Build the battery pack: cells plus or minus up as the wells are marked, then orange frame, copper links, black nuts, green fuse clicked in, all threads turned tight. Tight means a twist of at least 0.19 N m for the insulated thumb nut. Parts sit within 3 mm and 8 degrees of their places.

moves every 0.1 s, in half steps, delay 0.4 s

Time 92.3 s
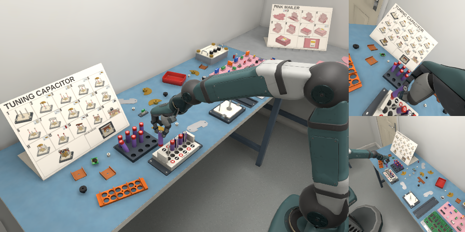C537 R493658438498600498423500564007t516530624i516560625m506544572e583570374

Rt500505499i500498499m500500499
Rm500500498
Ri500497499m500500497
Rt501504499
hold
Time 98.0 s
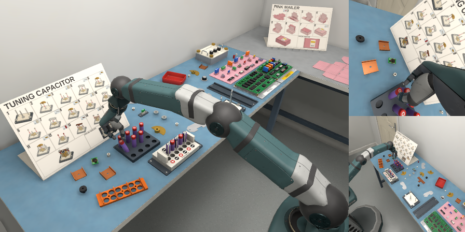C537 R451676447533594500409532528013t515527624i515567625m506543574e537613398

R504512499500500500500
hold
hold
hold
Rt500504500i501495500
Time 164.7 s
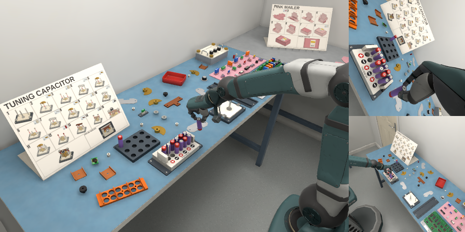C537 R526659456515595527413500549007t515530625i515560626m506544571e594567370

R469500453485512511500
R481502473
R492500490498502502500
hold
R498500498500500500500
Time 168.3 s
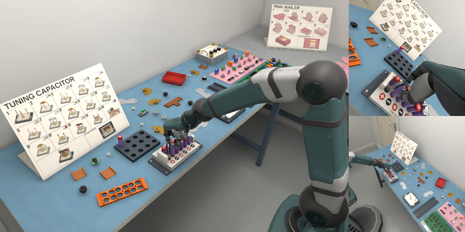C537 R503676441500600500424500566009t515529624i516562626m507544563e581571378

R498490500i500499500m500500506
R491478502i500498500m500501503
R470472508500498500500m500500502
R446474513500496500500m500500502
R418484519500492500500
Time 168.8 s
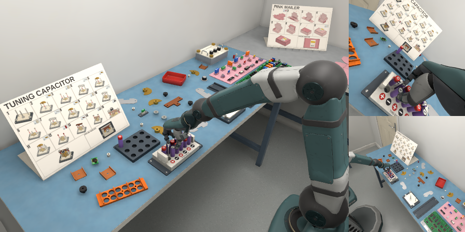C537 R503676441500600500424500566015t515526624i515568626m506543570e581571378

R399492523500490500500
R392500526500492500500
R391500524502492502500
R391500524502492502500
R393502524502492502500
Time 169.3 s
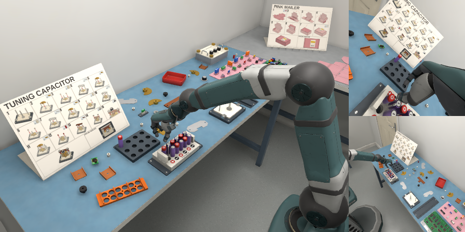C537 R489670445500600500422500562014t515526624i515567626m506543574e576573381

R403512522500494502500
R421522518500496502500
R449536509
R474544505502498502500
R491536502
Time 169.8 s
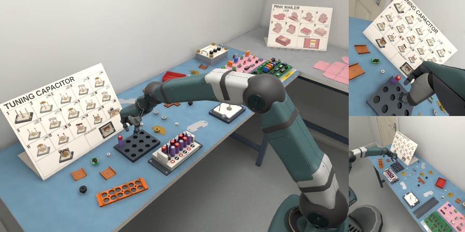C537 R461671452501600500417501556013t515526624i515567626m506543574e557587391

R498522500
R500510500
hold
hold
hold
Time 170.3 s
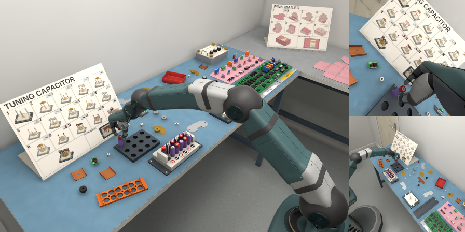C537 R451679454500600500416500555013t515526624i515567626m506543574e547598396

Rt500505500i500494500
hold
Rt500505500i500494500
Rt500505500i501494500
Rt500501499i501497499
Rt500505498i501494498m500500498
Rt500508497i501492497m500500497
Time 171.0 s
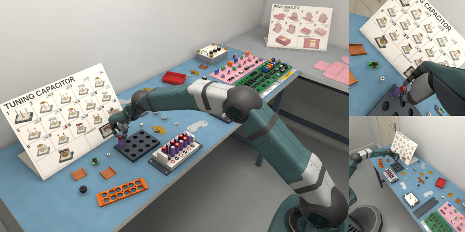C537 R451681454500600500416500555008t515530624i515563626m506543574e547599396

Rt501509498m500500497
R500492500m500500497
R500478500m500500497
R500454500m500500497
R500428500m500500497
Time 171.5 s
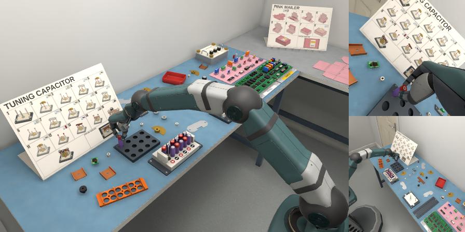C537 R451681454500600500416500555006t515531624i516560625m506543573e547599396

R507418495
R521422490m500500497
R543442483500502500500
R565466473m500500497
R583484465498502500500
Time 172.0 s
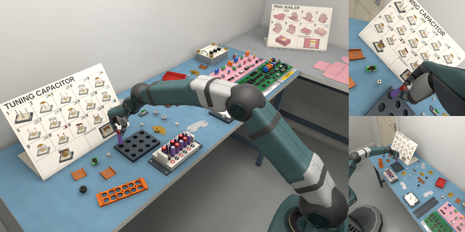C537 R451671454500600500416500555005t515531624i516560625m507544568e549596395

R592494460498504498500
R597498459m500501498
R597500457500504500500
R597500457500504500500
R599500460498504498500
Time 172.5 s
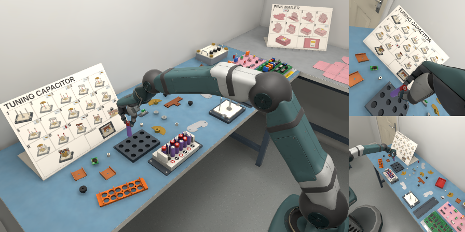C537 R464658448499600500417499556005t515531624i516560625m507544565e561582387

R594500461498504498500
R590500464498504498500
R572502470498504498500
R549502480
R526502491500502500500
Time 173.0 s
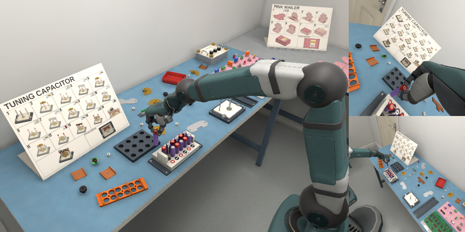C537 R491658436499600500419499559006t515531624i516560625m507545563e582570375

R511500498
R502500500498500498500
hold
hold
R490498508
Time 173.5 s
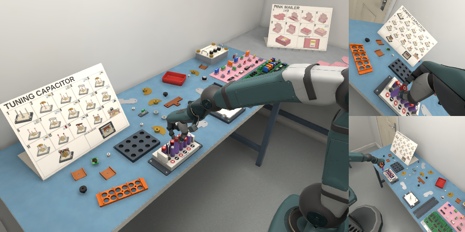C537 R507658429499600500421499561006t515531624i516560625m507545563e595567366

R479500520
R469506530
R464516533500502502500
R475542523
R487566512
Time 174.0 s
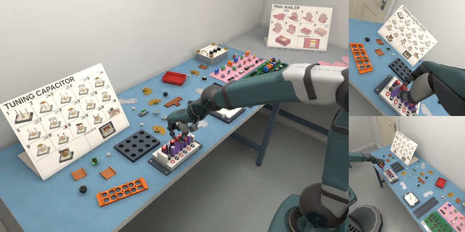C537 R507658430500600500421500562006t515531624i516560625m507545563e594567366

R495568505
R500558502
R502538500
R502520500
hold
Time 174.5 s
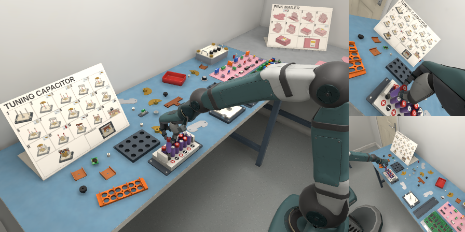C537 R500665436500600499422500562006t515531624i516560625m507545563e584570374

hold
hold
Rt501504499i501496499
Rt500499500i500499500
R500500500t500498500i500502500
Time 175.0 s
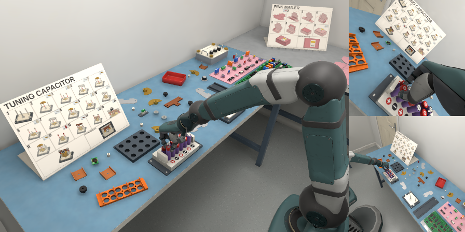C537 R500676436500600500422500562006t515531624i516560625m507545563e580571377

Rt500496500i500504500
Rt500490500i500512500m500500502
Rt500480500i500523500m500497504
Rt500484500m500499509
Rm500499507
Ri500503500m499501506
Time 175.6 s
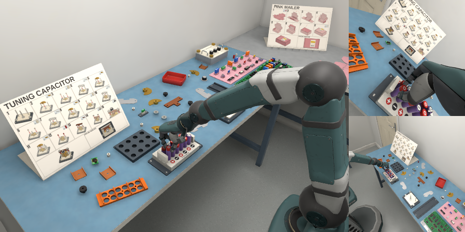C537 R500676436500600500422500562009t515529624i516562626m507545563e580571377

Rm499501503
Rm500501502
hold
R500494500m500500501
R500482500
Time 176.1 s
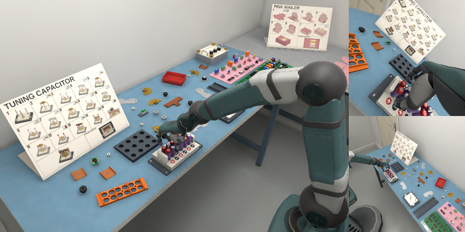C537 R500676436500600500422500562037t515511624i516584626m507543571e580571377

R497472495502496498500
R491464492502492498500
R485466484505486497500
R478476477509478494500
R474486470512472492500
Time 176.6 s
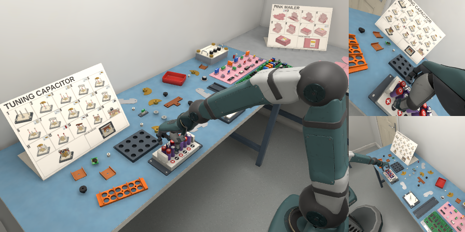C537 R500675436500600500422500562039t516510624i516584626m506544574e581571377

R469494465511470494500
R467498462513470495500
R467500462515468495500
R467500462515468495500
R467502462515468495500
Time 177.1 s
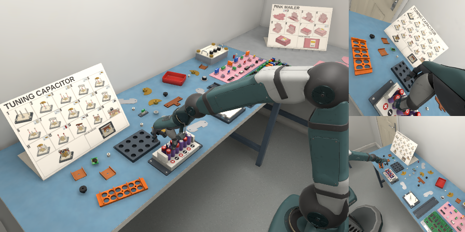C537 R495668432504600507413500549039t516510624i516584626m506544574e583570374

R468502460515468497500
R468502458517470497500
R468500458516470499500
R466500458518470500500
R464502458518470502500
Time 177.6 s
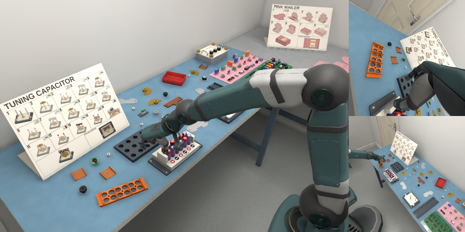C537 R487667423505597523402500521039t516510624i516584626m506544574e580570372

R464502458518470502500
R465502456520470504500
R463502453520470504500
R463502453519472506500
R463504453519472506500
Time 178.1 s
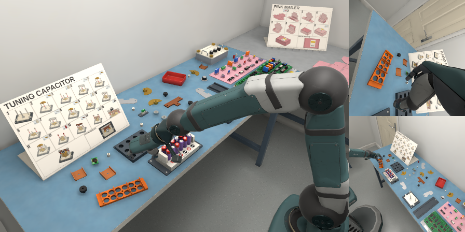C537 R478667414498593537400500494039t516510624i516584626m506544574e577571370

R466516456517476506500
R473532465513482507500
R481546475507488506500
R491556486503494503500
R497552493
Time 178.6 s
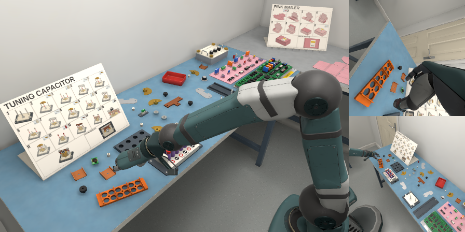C537 R467668402480583552406500465039t516510624i516584626m506544574e573572368

R498538498
R500522498
hold
hold
hold
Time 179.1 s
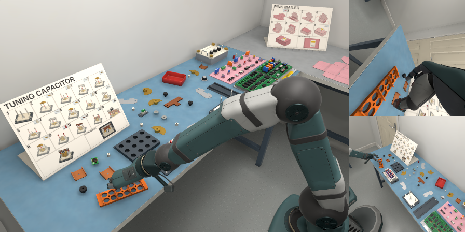C537 R462680397472578556410500456039t516510624i516584626m506544574e564576368

R500510500
R502524500
R502538500
R502546500
R502538500
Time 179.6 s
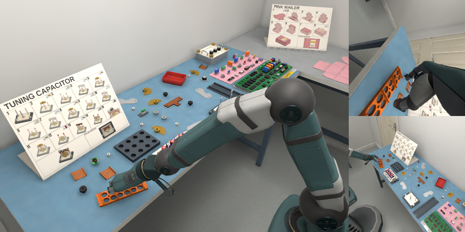C537 R462682396472578555410500456039t516510624i516584626m506544574e562577369

R500522500
R500508500
hold
hold
hold
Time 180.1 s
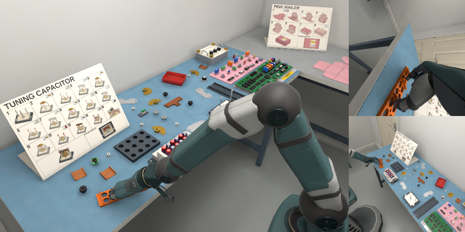C537 R463692396473579556410500456039t516510624i516584626m506544574e557581370

Rt499505500i499497500
hold
Rt500504500i500497500
Rt500504500i500496500
Ri500495500
Rt500504500i500494500
Rt500502500i500497500
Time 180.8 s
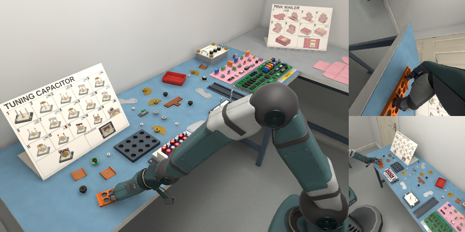C537 R463693396472578556410500456034t515513624i515582626m506544574e556581370

Rt501508499i501492499m500500498
Rt501514498i501486498m500500497
Rt501516497i501485497m500500497
Rt501518497i502483497m500500497
Ri502483497m500500497
R500494500m500500497
R500484500m500500497
R500468500
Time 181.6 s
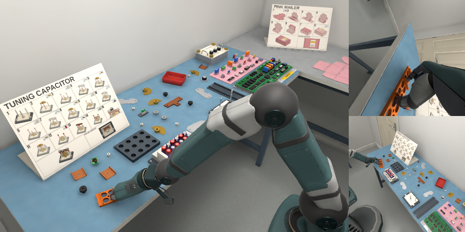C537 R463693396472578556410500456028t515517624i515577626m506544571e556581370

R500450500m500500497
R502434500
R502422500m500500497
R500420500
R500426502
